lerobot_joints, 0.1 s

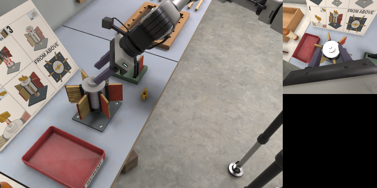R joints 21 92 -88 115 -127 69 65, 724 360 188, 57 42 -71, 60 -80 0, 54. Torso joints 623. Camera 373 729 654, 32 -59 -74, -85 -52 4
{"j1.pos": 20.9, "j2.pos": 91.8, "j3.pos": -87.7, "j4.pos": 115.1, "j5.pos": -127.0, "j6.pos": 69.0, "j7.pos": 64.9, "grip.pos": 49, "t1.pos": 623.3}

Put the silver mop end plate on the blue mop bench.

{"j1.pos": 20.9, "j2.pos": 91.7, "j3.pos": -87.8, "j4.pos": 114.9, "j5.pos": -127.7, "j6.pos": 68.3, "j7.pos": 64.6, "grip.pos": 49, "t1.pos": 623.3}
